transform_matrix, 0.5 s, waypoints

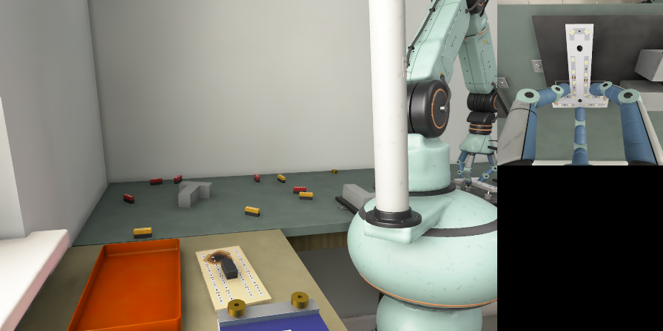R -47 -493 54, 1 -1 -100, 89 45 0, 36, tips 0 -26 145, 22 12 145, -24 14 146. Base. Camera -327 775 381, 70 -67 -25, -70 -72 0
matrix: -0.455 0.891 0.008 -0.047 0.891 0.455 -0.013 -0.493 -0.015 0.001 -1.000 0.054; gripper: 0.036; thumb: 0.000 -0.026 0.145; index: 0.022 0.012 0.145; middle: -0.024 0.014 0.146
base: 0.000 0.000 0.000

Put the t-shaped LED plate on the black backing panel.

matrix: -0.454 0.891 0.008 -0.047 0.891 0.454 -0.013 -0.493 -0.015 0.001 -1.000 0.039; gripper: 0.021; thumb: 0.000 -0.023 0.144; index: 0.012 0.013 0.142; middle: -0.010 0.009 0.141
